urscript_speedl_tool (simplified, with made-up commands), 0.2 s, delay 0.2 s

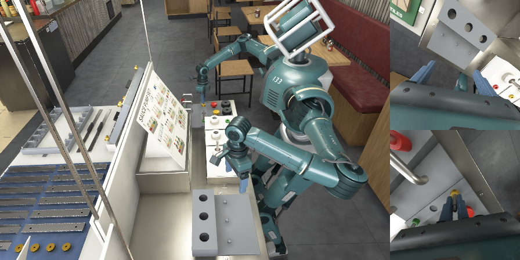R 4 851 1411, 0 100 0, 43 0 90, 11. L 98 662 581, 0 100 -1, -34 1 94, 90. Base. Camera 913, -4 61 79, 100 6 0

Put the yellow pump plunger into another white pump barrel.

right: speedl(in_tool([-0.045, -0.082, -0.152, 0.00, 0.00, 0.00]), a=5)
right: rq_move(255)
left: speedl(in_tool([0.000, 0.000, 0.000, 0.00, 0.00, 0.00]), a=5)
left: rq_move(46)
set_base([0.000, 0.000, 0.00])
